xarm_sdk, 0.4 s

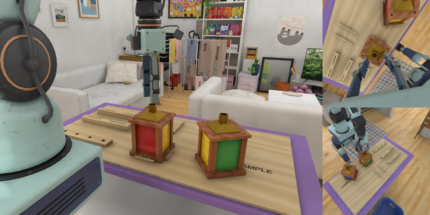R 415 -32 213, 0 0 -100, -70 -71 0, 57. Base. Camera -166 -337 406, 85 40 -34, 42 -91 0
arm.set_servo_cartesian([414.9, -31.8, 212.8, -179.9, -0.3, -44.6])
arm.set_gripper_position(353)
base.move(0.0, 0.0, 0.0)

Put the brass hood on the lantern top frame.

arm.set_servo_cartesian([387.6, -28.9, 276.8, -179.8, -0.4, -44.6])
arm.set_gripper_position(618)
